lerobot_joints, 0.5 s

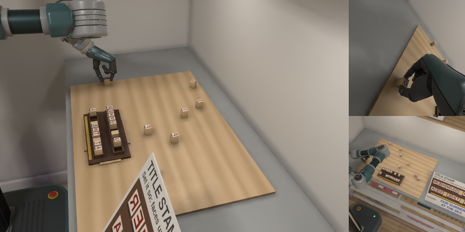R joints 90 4 -115 108 -132 87 -71, 446 100 40, 0 -17 -99, 100 3 0, 10, tips 15 28 125, 15 62 126, 6 43 74, -10 40 66, -21 39 60. Torso joints 676. Base. Camera 390 -1030 643, 23 78 -58, 96 -27 1
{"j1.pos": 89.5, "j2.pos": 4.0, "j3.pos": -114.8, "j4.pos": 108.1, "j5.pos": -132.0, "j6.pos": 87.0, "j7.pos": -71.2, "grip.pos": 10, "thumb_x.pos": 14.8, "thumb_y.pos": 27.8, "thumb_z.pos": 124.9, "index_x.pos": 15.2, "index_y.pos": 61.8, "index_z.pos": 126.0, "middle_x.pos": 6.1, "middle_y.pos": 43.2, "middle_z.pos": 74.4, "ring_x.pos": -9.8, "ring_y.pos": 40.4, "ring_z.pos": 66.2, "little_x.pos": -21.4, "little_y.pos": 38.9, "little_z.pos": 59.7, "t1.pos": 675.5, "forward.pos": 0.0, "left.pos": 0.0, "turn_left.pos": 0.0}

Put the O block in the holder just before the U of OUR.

{"j1.pos": 93.5, "j2.pos": 5.7, "j3.pos": -110.8, "j4.pos": 110.9, "j5.pos": -126.1, "j6.pos": 91.8, "j7.pos": -69.9, "grip.pos": 0, "thumb_x.pos": 15.8, "thumb_y.pos": 43.9, "thumb_z.pos": 119.8, "index_x.pos": 17.6, "index_y.pos": 47.7, "index_z.pos": 120.9, "middle_x.pos": 6.2, "middle_y.pos": 43.3, "middle_z.pos": 69.4, "ring_x.pos": -9.8, "ring_y.pos": 40.3, "ring_z.pos": 60.5, "little_x.pos": -20.2, "little_y.pos": 39.5, "little_z.pos": 55.0, "t1.pos": 675.5, "forward.pos": 0.0, "left.pos": -0.1, "turn_left.pos": 0.0}
